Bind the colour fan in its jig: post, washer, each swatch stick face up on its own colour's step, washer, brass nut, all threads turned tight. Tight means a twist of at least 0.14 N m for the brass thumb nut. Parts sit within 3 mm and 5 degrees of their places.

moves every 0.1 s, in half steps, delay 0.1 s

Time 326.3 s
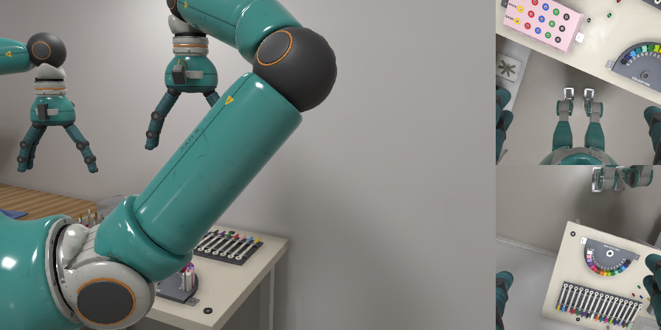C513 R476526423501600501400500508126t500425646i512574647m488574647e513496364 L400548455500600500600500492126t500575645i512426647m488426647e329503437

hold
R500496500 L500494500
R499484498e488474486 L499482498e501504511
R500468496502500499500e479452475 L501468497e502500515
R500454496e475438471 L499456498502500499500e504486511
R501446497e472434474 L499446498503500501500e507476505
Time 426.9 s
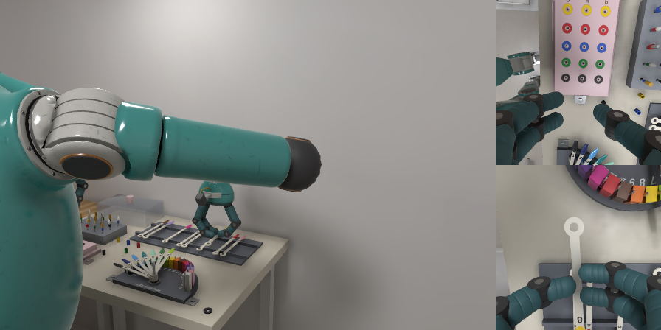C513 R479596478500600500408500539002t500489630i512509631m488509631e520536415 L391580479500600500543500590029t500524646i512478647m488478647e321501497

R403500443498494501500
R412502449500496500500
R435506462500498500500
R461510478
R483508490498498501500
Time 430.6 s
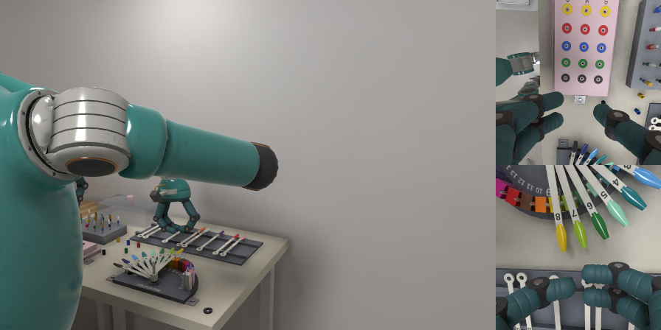C513 R457597492510599494410512541004t500489628i512510629m488510629e504542438 L391580479500600500543500590029t500524646i512478647m488478647e321501497

R512524589499506491500
R509536559500504493500
R506544530
R502538511
R501520502
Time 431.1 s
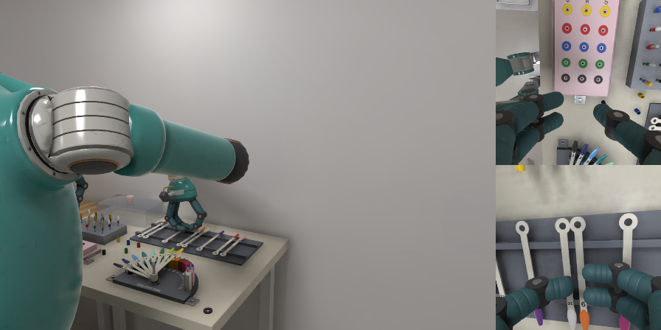C513 R460605509516598491412518544007t500488629i512511631m488511631e490542450 L391580479500600500543500590029t500524646i512478647m488478647e321501497

hold
hold
hold
R502508499
R502514499500498500500
R502516499
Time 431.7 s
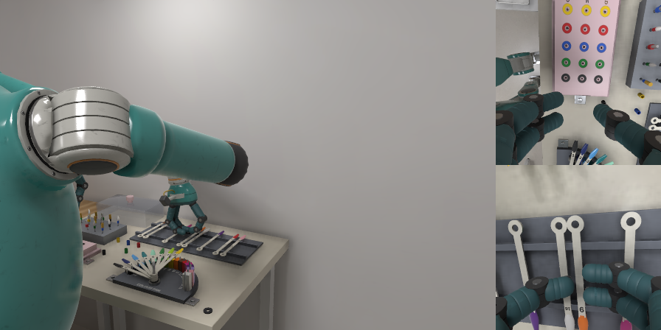C513 R460607509516598492412518544007t500488629i512511631m488511631e489544449 L391580479500600500543500590029t500524646i512478647m488478647e321501497

R500514500
hold
hold
hold
Rt500505500i500495500m500495500
hold
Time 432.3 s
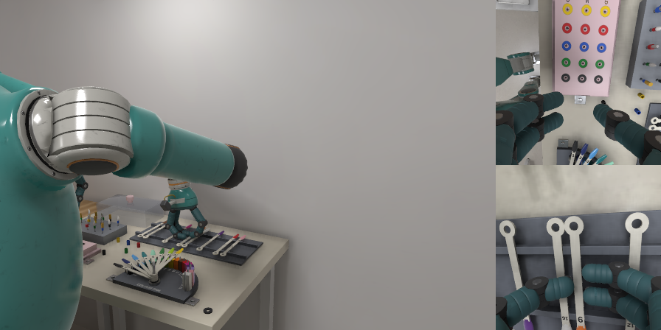C513 R460610509516598492412518543007t500488629i512511631m488511631e489545449 L391580479500600500543500590029t500524646i512478647m488478647e321501497

Rt500505500i500495500m500495500
R500502500t500501498i500499499m500499499
Rt500503496i500498498m500498498
Rt500504496i500497498
R500490500
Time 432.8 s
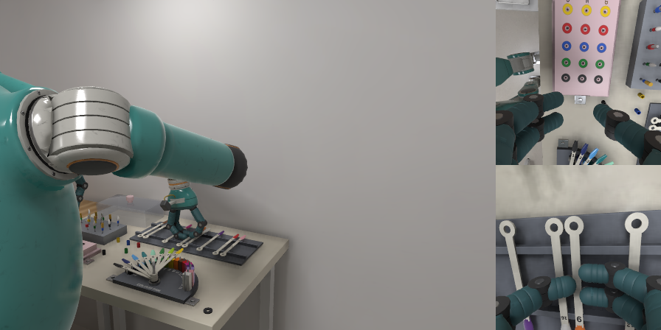C513 R460610509516598492412518543002t500489631i512508631m488508631e489545449 L391580479500600500543500590029t500524646i512478647m488478647e321501497

R500472500501500502500i500498499
R500450493502502503500
R498432480503504508500e535468488
R495436450504504509500
R492462411504506509500
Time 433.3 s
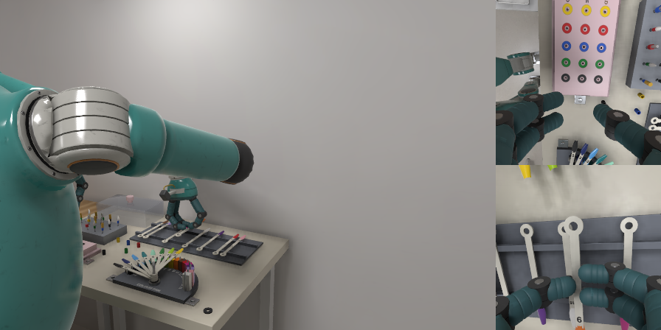C513 R460601507513599494412514545002t500489630i512508630m488508630e494541448 L391580479500600500543500590029t500524646i512478647m488478647e321501497

R489488381504506509500
R488498373504506509500
R487502375504506509500
R487502378504506509500
R489504399503504508500
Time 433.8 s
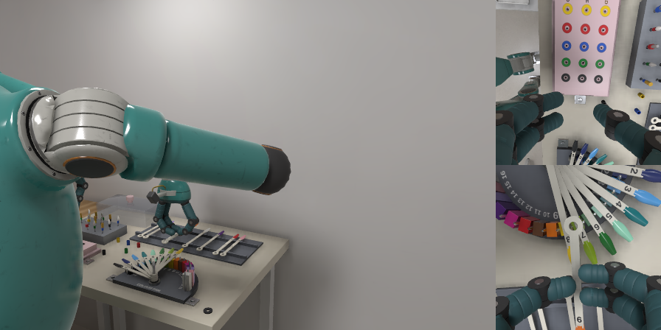C513 R457596478504600499413504549002t500489630i512508630m488508630e511542429 L391580479500600500543500590029t500524646i512478647m488478647e321501497

R492510432
R497512463498502504500
hold
hold
hold
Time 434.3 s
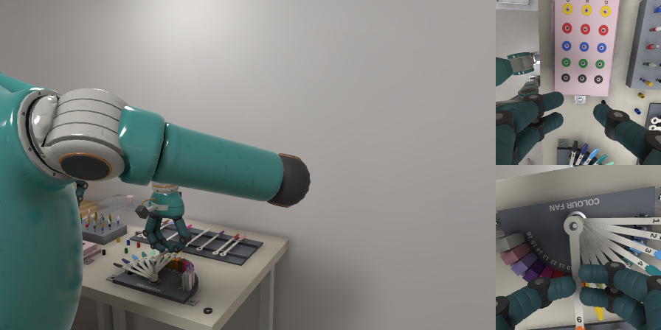C513 R455597461500600500414500552002t500489630i512508630m488508630e517543418 L391580479500600500543500590029t500524646i512478647m488478647e321501497

R498504501495500493500
R499506503494498487500
R499508503
R498512501
R499522498
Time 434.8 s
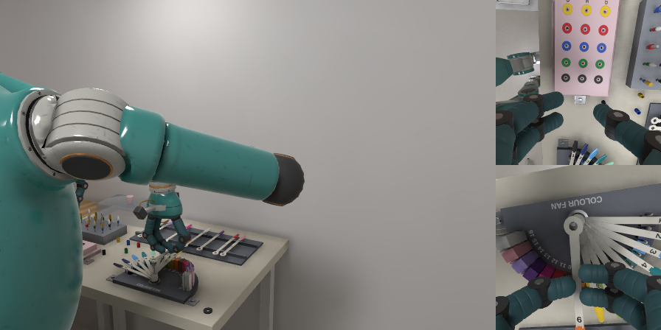C513 R455598462505600497414506551002t500489630i512508630m488508630e514544422 L391580479500600500543500590029t500524646i512478647m488478647e321501497

R500528500
R500526500
R500520500t500505496m500499500
R500512500
hold
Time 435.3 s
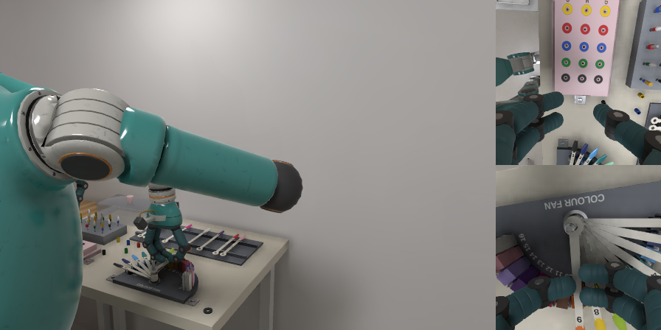C513 R455605462505600497414506551002t500489630i512508630m488508630e514547421 L391580479500600500543500590029t500524646i512478647m488478647e321501497

hold
R500500500
Rt500504497i500498499
Rt500501499i500499500m500499500
Rt500499500i500501500m500501500
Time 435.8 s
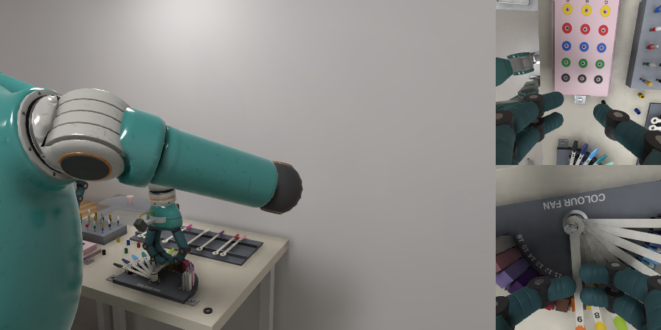C513 R455605462505600497414506551002t500489630i512509631m488509631e514548421 L391580479500600500543500590029t500524646i512478647m488478647e321501497

Rt500498500i500502500m500502500
Rt500496500i500504500m500504500
Ri500504500m500504500
Rt500498500
hold
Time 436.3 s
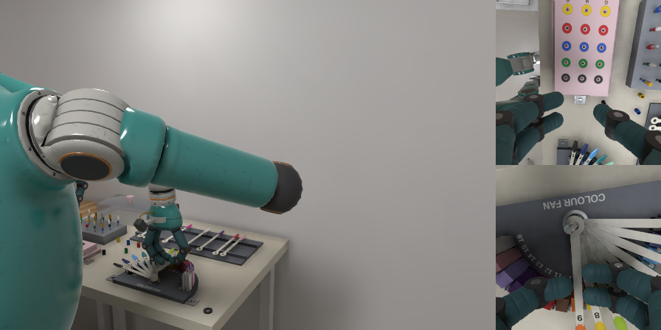C513 R455605462505600497414506551009t500486630i512512631m488512631e514548421 L391580479500600500543500590029t500524646i512478647m488478647e321501497

R500496500
R498476504499500498500
R496458515t500501500m500499500
R479462551498498497500t500503499i500498499m500498499
R463476588497496495500t500501500i500499500m500499500e450472590
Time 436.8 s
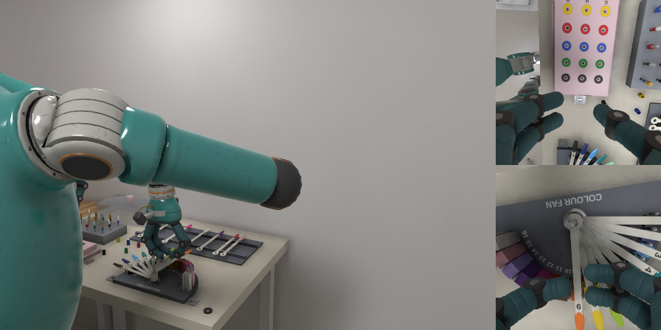C513 R455600463506600497414507551010t500486630i512513631m488513631e513545423 L391580479500600500543500590029t500524646i512478647m488478647e321501497

R453490612497496495500t500502499i500498499m500499499e434470601
R453498622498496494500t500500501i500499500m500499500e421482593
R450502622498496494500
R450502622499496496500
R451504619499496496500
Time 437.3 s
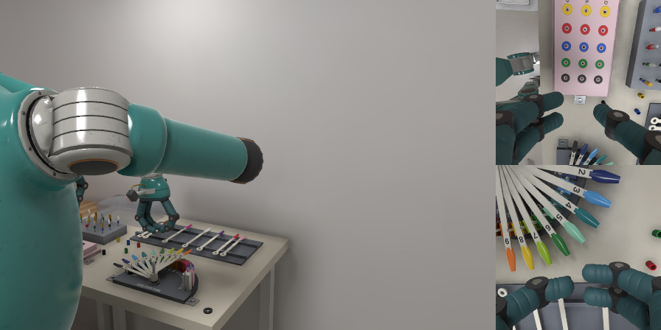C513 R443597492511599494413513548007t500487630i512511630m488511630e494541447 L391580479500600500543500590029t500524646i512478647m488478647e321501497

R453506615499496496500
R460516600499496496500
R468528580501496497500
R481540550
R491544523502498499500
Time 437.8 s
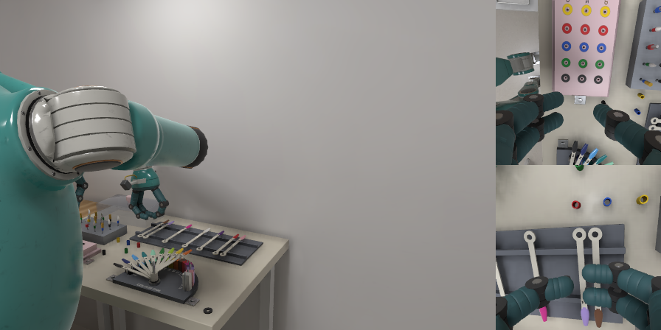C513 R432599518515599491412517545007t500487630i512511630m488511630e465537462 L391580479500600500543500590029t500524646i512478647m488478647e321501497

R498534508
hold
hold
hold
R502508499502500503500
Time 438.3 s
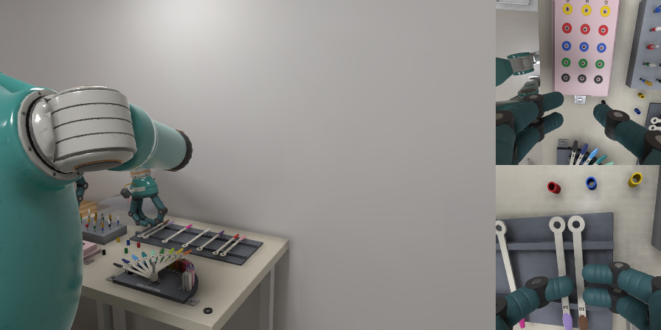C513 R430607522516598492412517544007t500487630i512511630m488511630e459539463 L391580479500600500543500590029t500524646i512478647m488478647e321501497

R502514499505498507500
R502518499
R500516500
hold
hold
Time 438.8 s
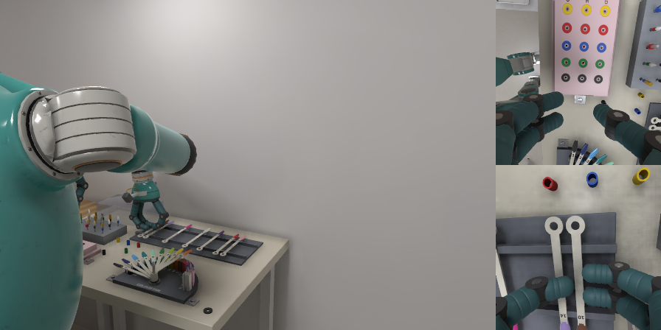C513 R431610522513599494411514543007t500487630i512511630m488511630e461542462 L391580479500600500543500590029t500524646i512478647m488478647e321501497

Rt500500499
hold
Rt500504499i500496500m500496500
Rt500505500m500495500
Ri500495500m500495500
Rt500500499i500500499m500499500
R500502500t500502497i500499498m500498498
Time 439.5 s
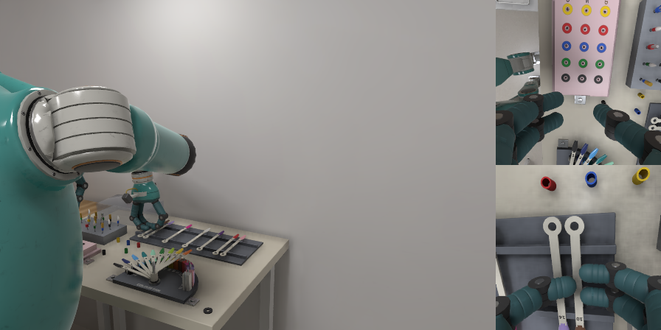C513 R430610522513599494411514543002t500489630i512509631m488509631e461542462 L391580479500600500543500590029t500524646i512478647m488478647e321501497

Rt500504496i500498498
R500498500
R500484500t500504498m500497499
R502466499501502502500
R504444492502506503500i500497499
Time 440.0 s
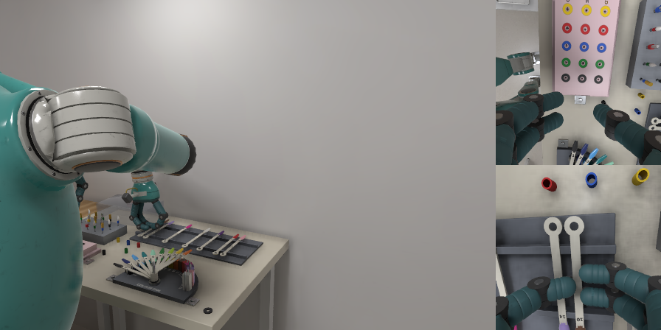C513 R430609522513599494411514543002t500489629i512509630m488509631e461541462 L391580479500600500543500590029t500524646i512478647m488478647e321501497

R510434479501510504500e550470495
R523448448501512504500
R535470417502512503500
R545490399503512505500
R547498392502512506500
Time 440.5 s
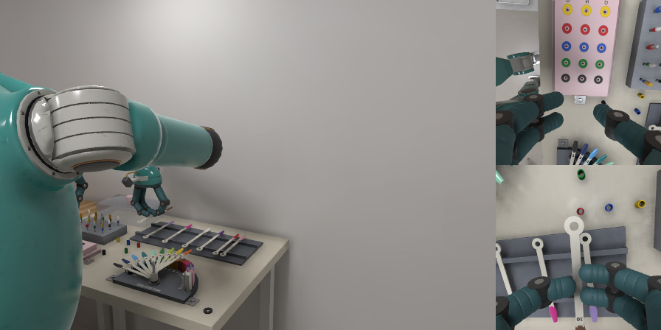C513 R434596515509599495414510550002t500489629i512509630m488509631e479538458 L391580479500600500543500590029t500524646i512478647m488478647e321501497

R548502390502512506500
R548502390501512504500
R548502390501512504500
R546502391502512506500
R544502395502512506500
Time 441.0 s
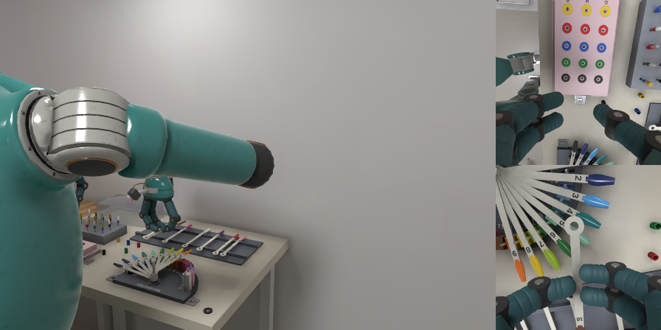C513 R446595486504600498419505559002t500489629i512509630m488509631e504542437 L391580479500600500543500590029t500524646i512478647m488478647e321501497

R541502401501512504500
R530506426499508503500
R518510456499504503500
R509508482
hold
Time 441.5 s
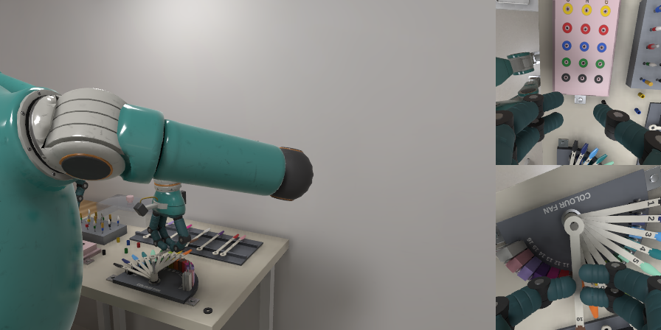C513 R457597461500600500425500567002t500489629i512509630m488509631e518540417 L391580479500600500543500590029t500524646i512478647m488478647e321501497

hold
R498504501
R498508501
R498510501
R500512500
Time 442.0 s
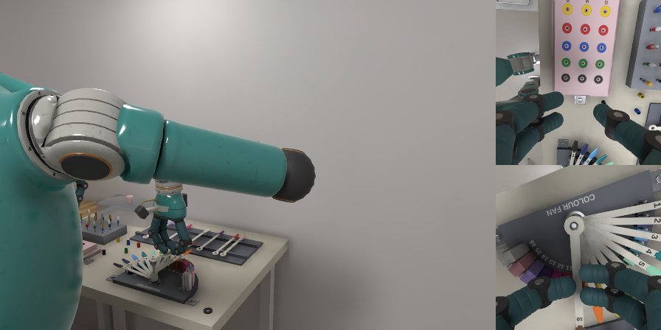C513 R457598460499600500425500567002t500489629i512509630m488509631e518541417 L391580479500600500543500590029t500524646i512478647m488478647e321501497

R500520500
R500526500
R500524500
R500518500
R500510500
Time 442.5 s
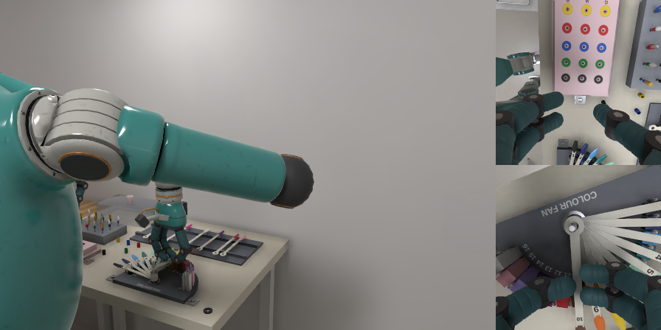C513 R457603460500600500425500567002t500489629i512509630m488509631e518543416 L391580479500600500543500590029t500524646i512478647m488478647e321501497

R500504500
hold
hold
Rt500502499i500499500m500498499
Rt500499500i500499500m500499500
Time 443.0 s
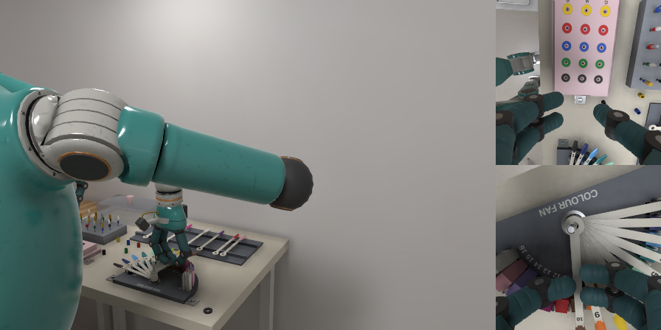C513 R457605460500600500425500567002t500489629i512509630m488509631e517544416 L391580479500600500543500590029t500524646i512478647m488478647e321501497

Rt500498500i500502500m500502500
Rt500497500i500503500m500503500
Rt500497500i500504500m500505500
Ri500503500
Ri500502500
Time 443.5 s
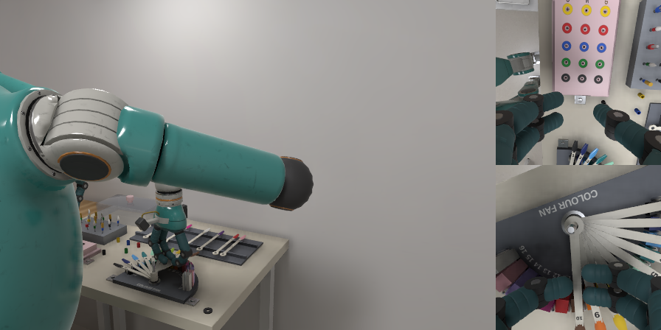C513 R457605460500600500425500567007t500487630i512511631m488511631e517544416 L391580479500600500543500590029t500524646i512478647m488478647e321501497

hold
R501490502
R502470503499496498500
R519460524499492498500t500502499i500499499m500498499
R543468555499486498500t500504498i500497498m500497498
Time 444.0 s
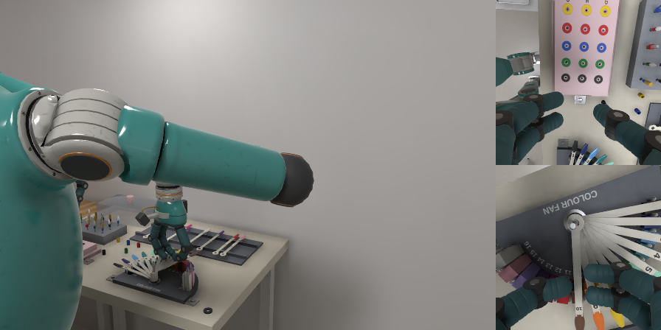C513 R457601461500600499424501565010t500486629i512513631m488513631e518543416 L391580479500600500543500590029t500524646i512478647m488478647e321501497

R562484579498482497500t500502500i500499500m500499500
R569496591498482497500t500502499i500498499m500498499
R573502596499482498500t500502499m500498499
R576504596499482498500t500499501i500500501m500500501
R568512585498484497500m500501501
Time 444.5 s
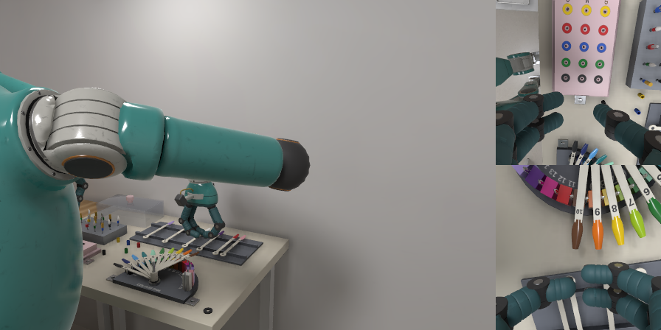C513 R473597481502600498416503554004t500489628i512511629m488511630e517537422 L391580479500600500543500590029t500524646i512478647m488478647e321501497

R554526568499486496500
R533536545501490497500
R517542522
R506536508
hold
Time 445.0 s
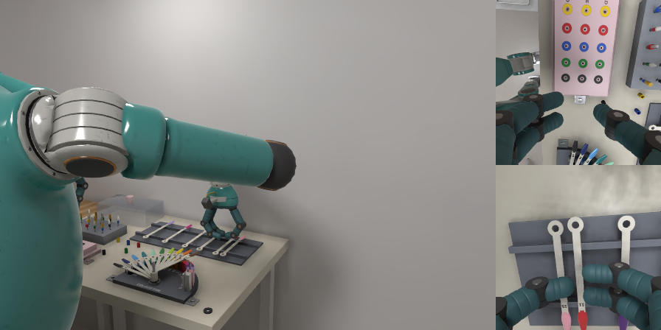C513 R486605497504600497411505545007t500488629i512511631m488511630e512539429 L391580479500600500543500590029t500524646i512478647m488478647e321501497

R500504500
hold
hold
R500506500499498498500
R500514500
R500516500499498498500
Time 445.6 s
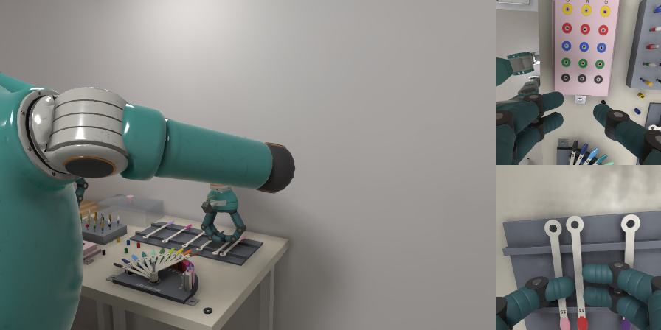C513 R486607497505600497411506545007t500488629i512511631m488511630e511541430 L391580479500600500543500590029t500524646i512478647m488478647e321501497

R500514500
R500508500
R499504498
hold
R500500500
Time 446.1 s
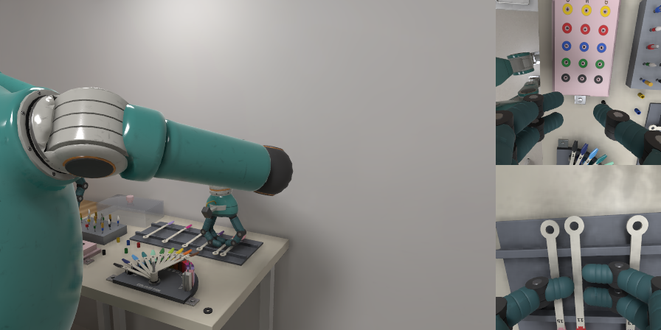C513 R486610497506600497410507543007t500488629i512511631m488511630e510542430 L391580479500600500543500590029t500524646i512478647m488478647e321501497

hold
Rt500505500i500495500m500495500
hold
Rt500505500i500495500m500495500
Rt500501499i500499499m500500499
